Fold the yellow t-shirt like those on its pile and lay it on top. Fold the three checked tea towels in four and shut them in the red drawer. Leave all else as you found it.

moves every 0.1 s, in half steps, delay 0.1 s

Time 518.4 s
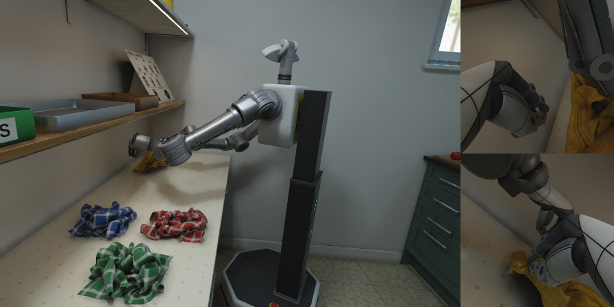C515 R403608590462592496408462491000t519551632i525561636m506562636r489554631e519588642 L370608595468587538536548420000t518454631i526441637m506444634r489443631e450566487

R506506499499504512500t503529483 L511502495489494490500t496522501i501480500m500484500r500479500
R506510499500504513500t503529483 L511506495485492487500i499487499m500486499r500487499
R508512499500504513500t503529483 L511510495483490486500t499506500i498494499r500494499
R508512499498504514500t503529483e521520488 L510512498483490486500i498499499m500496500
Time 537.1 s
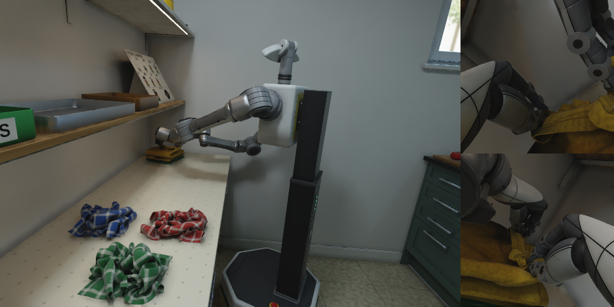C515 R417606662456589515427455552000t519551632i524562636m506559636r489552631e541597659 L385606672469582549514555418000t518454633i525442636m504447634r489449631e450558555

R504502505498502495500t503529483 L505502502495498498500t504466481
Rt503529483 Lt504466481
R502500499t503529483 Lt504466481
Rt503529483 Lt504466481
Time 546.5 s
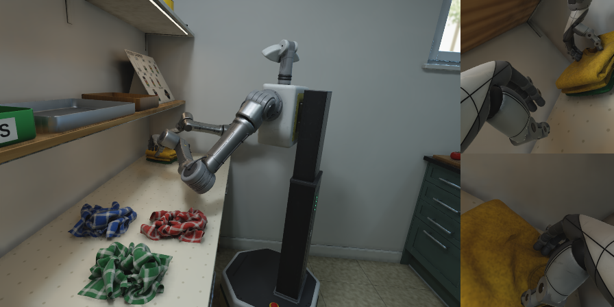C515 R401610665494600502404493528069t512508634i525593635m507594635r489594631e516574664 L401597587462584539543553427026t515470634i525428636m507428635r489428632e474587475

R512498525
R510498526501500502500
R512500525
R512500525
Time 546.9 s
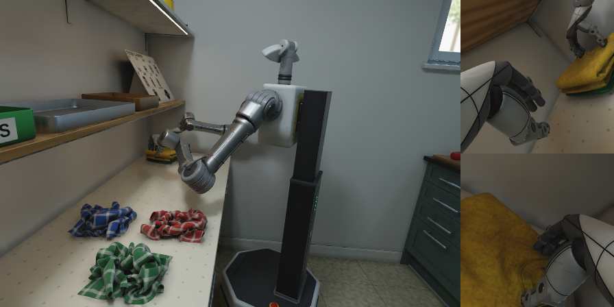C515 R403610670493600501404493528069t512508634i525593635m507594635r489594631e519574667 L401597587462584539543553427026t515470634i525428636m507428635r489428632e474587475

R512500525
R512500525
R512498525499500503500
R512498525
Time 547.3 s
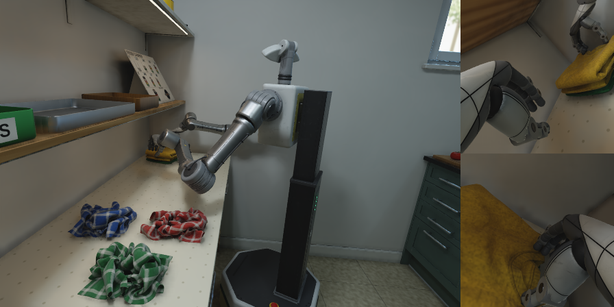C515 R405610675492600501404492528069t512508634i525593635m507594635r489594631e521574670 L401597587462584539543553427026t515470634i525428636m507428635r489428632e474587475

R512498525
R509496524501500502500
R508496523 L503498501
R509496520501500502500
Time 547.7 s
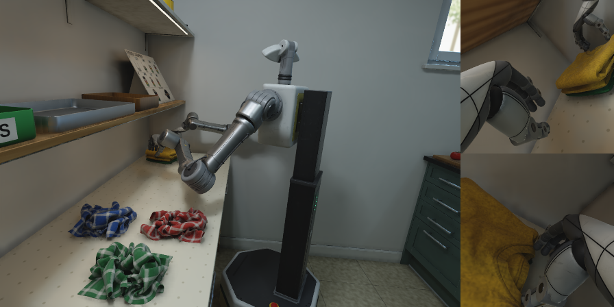C515 R407610681491600501404491528069t512508634i525593635m507594635r489594631e523574673 L401597587462584539543553427026t515470634i525428636m507428635r489428632e474587475

R507496515
R507496510499500503500
hold
hold
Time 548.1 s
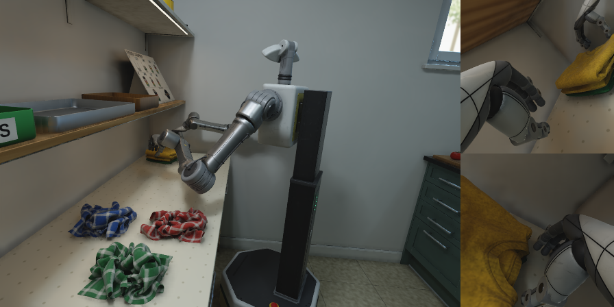C515 R408610684490599501405490528069t512508634i525593635m506594635r489594631e525574674 L401597587462584539543553427026t515470634i525428636m507428635r489428632e474587475

hold
hold
R515488500501502502500 L511500495498496496500
R530476497502502505500 L522502490494492492500
R544464495502504510500 L531504486492488486500
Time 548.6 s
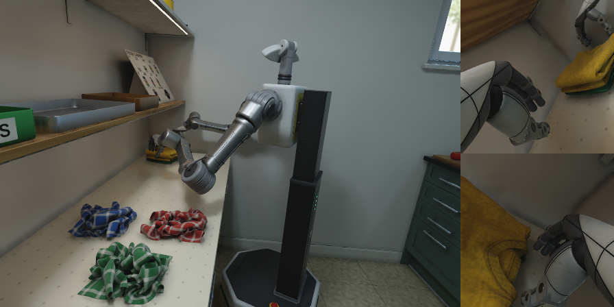C515 R409608684489599502405489529069t512508634i525593635m507594635r489594631e526575675 L402598586463585537546552428026t515470634i525428636m507428635r489428632e475588475

R556460492502504510500e549520521 L538506483491486484500
R562468487502504510500e553522520 L539506480488484483500
R565480484503504507500 L537506479487484482500
R564492475 L533508481488486483500
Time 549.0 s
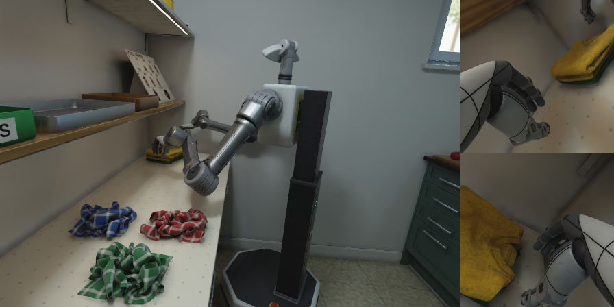C515 R421601682481598504407480531069t512508634i525593635m506594635r489594631e537580679 L410600582469591527559540430026t515470634i525428636m507428635r489428632e477590475

R561498466501502497500 L531508481489490485500
R562502452 L530506480492490486500
R561502441500502496500 L528506480492490486500
R561502431 L527504481492490486500
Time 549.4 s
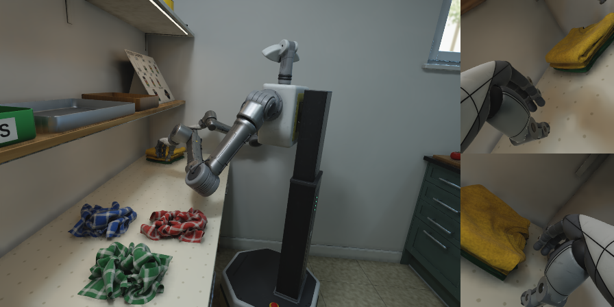C515 R434601674481598506408480533069t512508634i525594635m506594635r489594631e548587679 L417602577478596518569529433026t515470634i525428636m507428635r489428632e478590474

R559504423498502496500 L523504483490490487500
R555506422500502496500 L519504485491490489500
R546506428e509522476 L515502489493492490500
R535504442e504516480 L510500493494494492500
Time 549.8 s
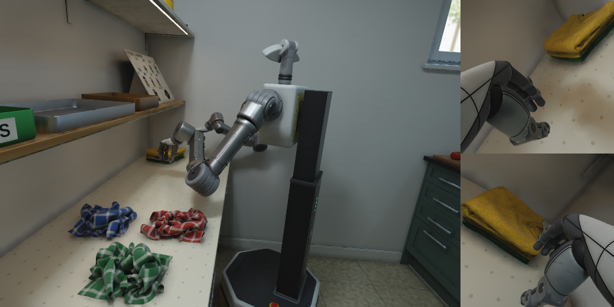C515 R446602658482598506408481534069t512508634i525594635m506594635r489594631e554594673 L422603573486598511576518437026t515470634i525428636m507428635r489428632e478590475

R525504458e501510482 L506500495496496495500
R512502477499502498500
L504498498499500498500
R502500499499500498500
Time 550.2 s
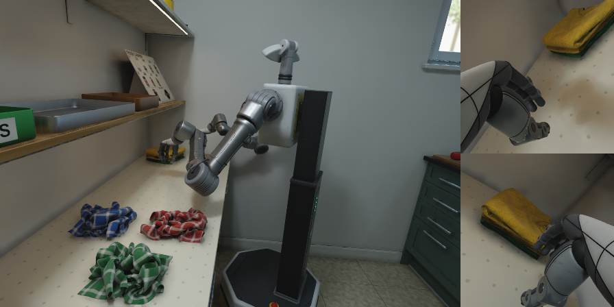C515 R450602650483598507408482535069t512508634i525594635m506594635r489594631e555597670 L423604572489599509578514439026t515470634i525428636m507428635r489428632e477590475

hold
hold
L503498501 B495498504
B486496510
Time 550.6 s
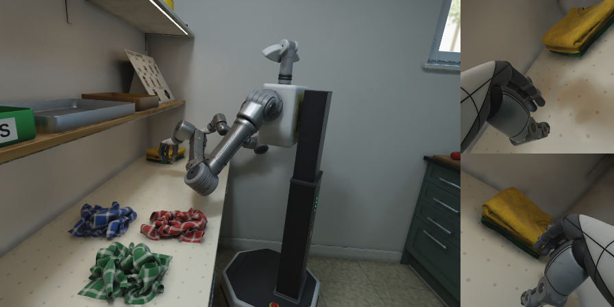C515 R450603650484599506408483535069t512508634i525594635m506594635r489594631e555597670 L423604572489599508578514439026t515470634i525428636m507428635r489428632e477590475

B476493518
B467489525
B459486531
B451484536
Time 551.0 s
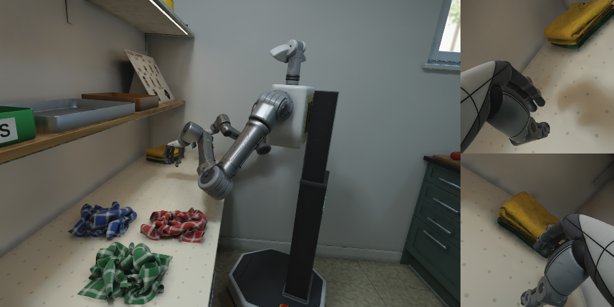C515 R457602641484599505406483529069t512508634i525594635m506594635r489594631e559597667 L434604561489599508581514443026t515470634i525428636m507428635r489428632e491590469

B445482541
B441480545
B438478547
R503498501 B436477548
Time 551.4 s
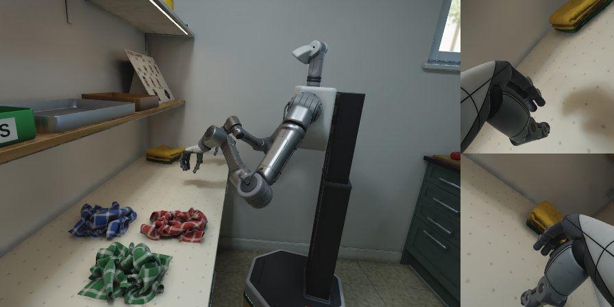C515 R473602622483599503403483517069t512508634i525594635m506594635r489594631e570597662 L461604540488599506588514454026t515470634i525428636m507428635r489428632e527590457

B436478548
B438479547
B441480545
B446481541
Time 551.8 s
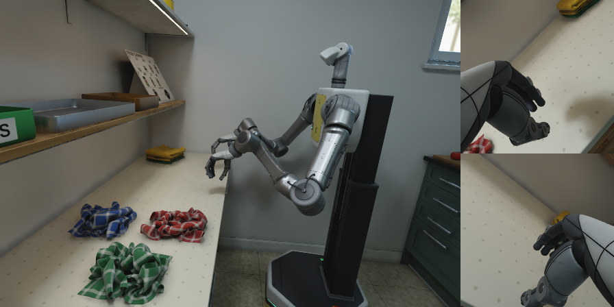C515 R494602604483598501402483503069t512508634i525594635m506594635r489594631e584597657 L493603521487599505593514467026t515470634i525428636m507428635r489428632e571590448

B452484536
B459486531
B467489525
B477493517
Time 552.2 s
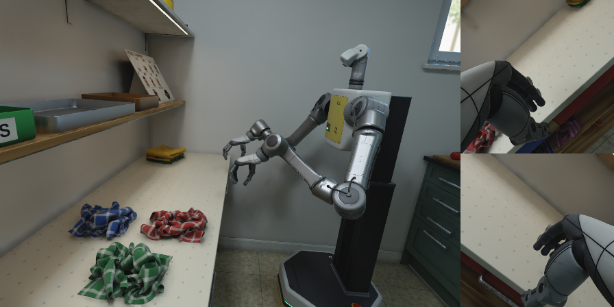C515 R510602593483598499402483493069t512508634i525594635m506594635r489594631e595597655 L518603511487599503596514477026t515470634i525428636m507428635r489428632e605590446

B487496510
hold
hold
hold
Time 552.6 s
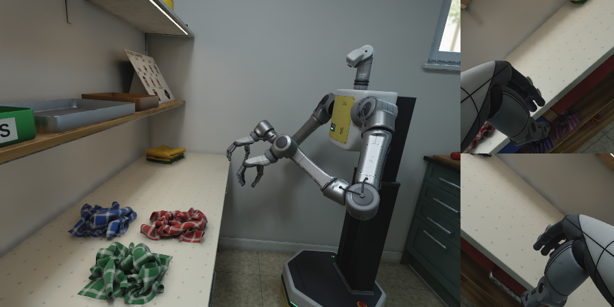C515 R514603591483599498402483490069t512508634i525594635m506594635r489594631e599596655 L524604509487599503597514480026t515470634i525428636m507428635r489428632e616590446

hold
hold
hold
hold
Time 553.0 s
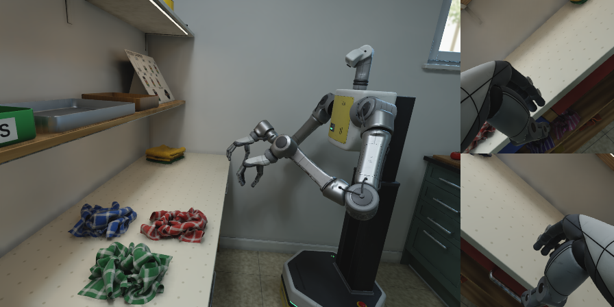C515 R514602591483598498402483490069t512508634i525594635m506594635r489594631e599597655 L524603509487599503597514480026t515470634i525428636m507428635r489428632e616590446

hold
hold
hold
R505500502499500507500t500502499i500496500m500497500r500497500
